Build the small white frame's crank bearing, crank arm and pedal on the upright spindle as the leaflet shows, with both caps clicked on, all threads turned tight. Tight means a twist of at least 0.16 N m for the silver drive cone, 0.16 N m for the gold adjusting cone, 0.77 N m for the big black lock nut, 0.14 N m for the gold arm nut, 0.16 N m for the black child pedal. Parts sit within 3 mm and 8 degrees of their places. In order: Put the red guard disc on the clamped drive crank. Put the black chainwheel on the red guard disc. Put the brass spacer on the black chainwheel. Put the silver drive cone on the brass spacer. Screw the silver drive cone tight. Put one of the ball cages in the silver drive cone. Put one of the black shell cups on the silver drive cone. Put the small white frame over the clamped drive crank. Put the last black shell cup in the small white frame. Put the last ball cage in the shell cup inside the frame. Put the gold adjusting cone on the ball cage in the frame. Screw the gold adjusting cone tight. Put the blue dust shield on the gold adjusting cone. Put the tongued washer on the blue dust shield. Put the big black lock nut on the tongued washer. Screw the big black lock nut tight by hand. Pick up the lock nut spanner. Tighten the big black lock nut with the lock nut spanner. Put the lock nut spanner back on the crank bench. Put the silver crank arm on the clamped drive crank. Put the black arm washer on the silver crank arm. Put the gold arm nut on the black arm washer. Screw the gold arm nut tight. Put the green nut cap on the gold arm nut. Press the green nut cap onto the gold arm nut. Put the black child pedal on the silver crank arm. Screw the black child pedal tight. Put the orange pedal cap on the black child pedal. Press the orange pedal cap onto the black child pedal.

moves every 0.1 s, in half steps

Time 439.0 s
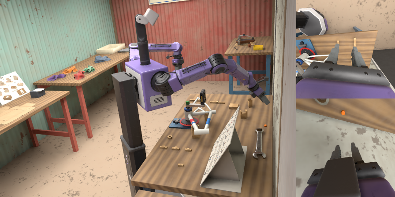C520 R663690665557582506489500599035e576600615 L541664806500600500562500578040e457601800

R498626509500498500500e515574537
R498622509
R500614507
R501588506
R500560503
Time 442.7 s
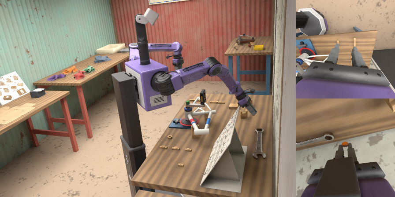C520 R647708671552582474546499589017e573608640 L541664806500600500562500578040e458601800

R379420526499604502500
R377420529498604503500
R376420534499604504500e470482545
R375418535500604503500e472478537
R376418536500604503500e475474526
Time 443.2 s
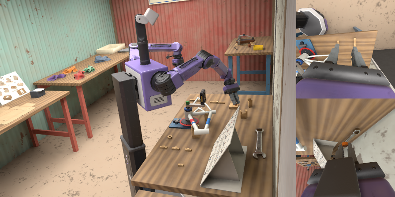C520 R620689677516582445596499526017e565600652 L541664806500600500562500578040e458601800

R375420538500604503500e474468521
R374420542500604503500e474458511
R375420545500604503500e476448499
R378418548499602504500
R381420547501600506500
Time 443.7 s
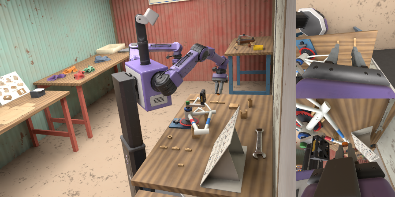C520 R589669688467582454581499441017e559589654 L541664806500600500562500578040e457601800

R390424545502594504500
R414440537500576503500
R442458526500552503500
R468478516500528503500
hold
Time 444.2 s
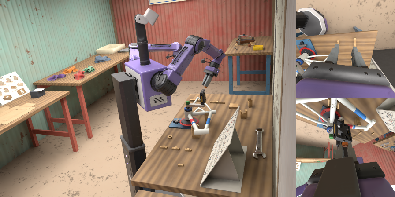C520 R571657695447582477539500408017e553576648 L541664806500600500562500578040e457601800

hold
hold
hold
R485508493
R470518490
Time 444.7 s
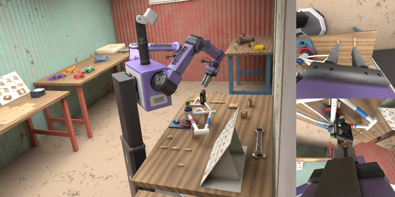C520 R570657695447582478538500407017e553575648 L541664806500600500562500578040e457601800

R469520489
R479516491
R490512497
R496512499
R498512499
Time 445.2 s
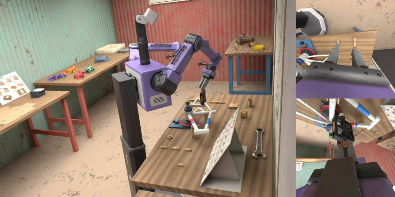C520 R565661694447582478538500407017e551574648 L541664806500600500562500578040e457601800

R501512498
hold
hold
hold
R498500499500500500510
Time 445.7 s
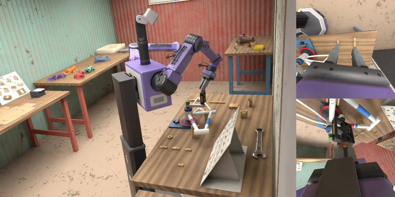C520 R566662694447582478538500408017e552574648 L541664806500600500562500578040e457601800

hold
R500500500
hold
R500500500501500498500
R500500500504500491500
R502498501509500482500
R504496501515500464500
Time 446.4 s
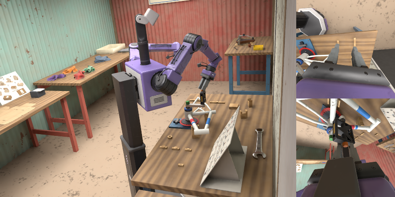C520 R566663694449584479538500407027e550572647 L541664806500600500562500578040e457601800

R506494502522500449500
R508494503525500438500e410426469
R508494503525500438500e418436462
R506496502520500450500e437456467
R506496502516500467473e459472474
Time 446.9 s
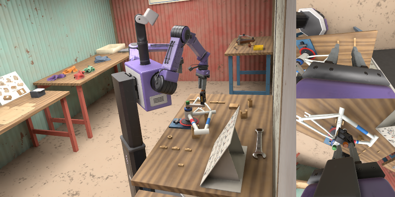C520 R567662694489599495538500407027e533558640 L540664806500600500562500578040e458601800

R504498501509500482500
hold
hold
R499500502
R499504502
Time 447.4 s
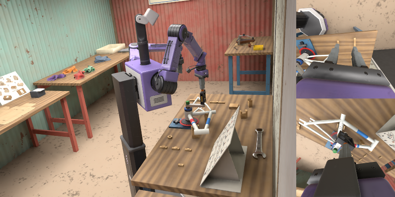C520 R568661694500600500538500408000e530556639 L541664806500600500562500578040e457601800

R500510500
R500514500
R501514498
R500516500
R500522500
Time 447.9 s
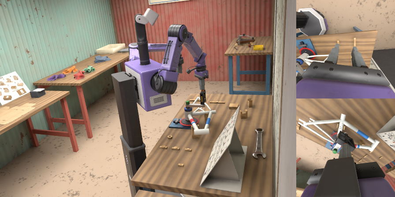C520 R568663694500600500538500408000e530556640 L541664806500600500562500578040e457601800

R500528500
R500532500
hold
hold
R500520500
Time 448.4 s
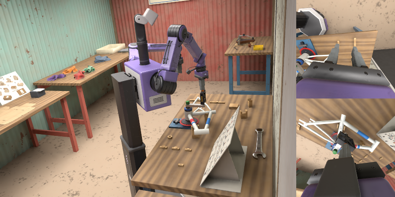C520 R568663695501600501538500407000e530556640 L540664806500600500562500578040e457601800

R500512500
R500502500
R500494500499500502526
hold
R498494499
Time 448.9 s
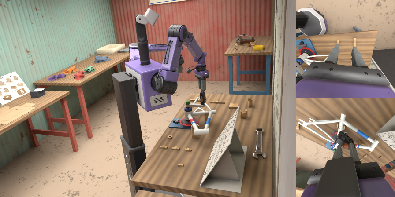C520 R568662695500600500538500408026e530556640 L541664806500600500562500578040e457601800

hold
R498500499
R501510498
R503520500
R500518500
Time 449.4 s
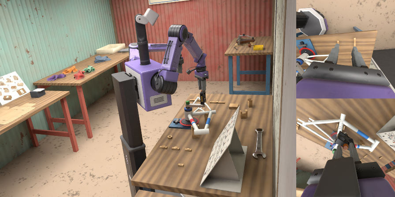C520 R568664694500600500538500408026e530556640 L541664806500600500562500578040e457601800

R500510500
hold
hold
hold
hold
R500500500500500500497
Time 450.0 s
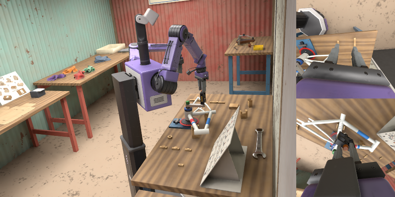C520 R568665694500600500538500408026e531557641 L541664806500600500562500578040e457601800

R500500500500500500496
hold
R500500500500500500497
hold
R500500500500500500497
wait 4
R500498500
R500496500
hold
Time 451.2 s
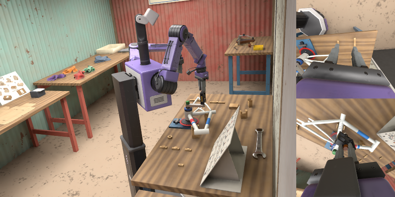C520 R568665695500600500538500408017e531557641 L541664806500600500562500578040e457601800

hold
R500494500500500500510
hold
hold
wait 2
R500488500
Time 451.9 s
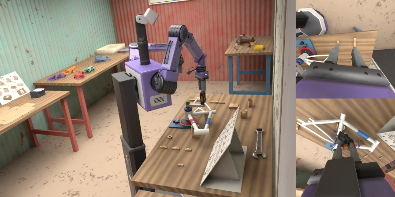C520 R568664695500600500538500408027e531557640 L541664806500600500562500578040e457601800

R500472497500500500540
R500454487500500500540
R501446473500500500525
R502444454
R507450442e493480427
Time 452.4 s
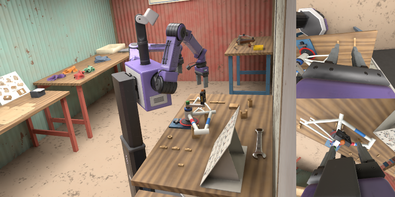C520 R568654690500600500538500408070e527553633 L541664806500600500562500578040e457601800

R504462445e507488425
R504474458e516494437
R503486477
R502494491
R500498500
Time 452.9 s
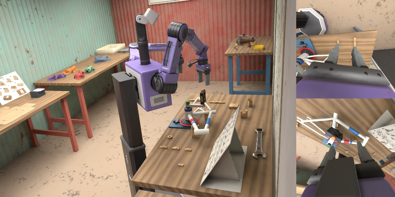C520 R569648682500600500538500408070e528551621 L541664806500600500562500578040e457601800

R499498502500500500500
R500500500
hold
hold
hold
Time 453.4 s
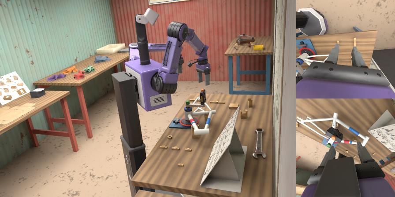C520 R569648682500600500538500408070e528551621 L541664806500600500562500578040e457601800

hold
hold
hold
hold
hold
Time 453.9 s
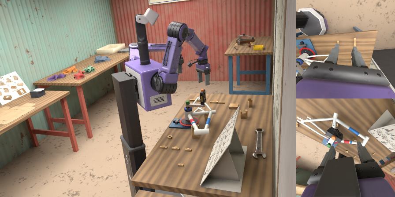C520 R569648682500600500538500408070e528551621 L541664806500600500562500578040e457601800

hold
hold
hold
hold
hold
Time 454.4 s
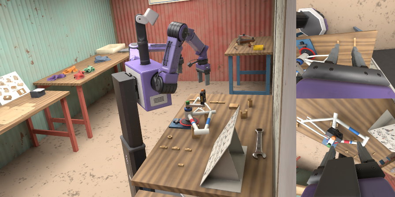C520 R569648682500600500538500408070e528551621 L541664806500600500562500578040e457601800

done
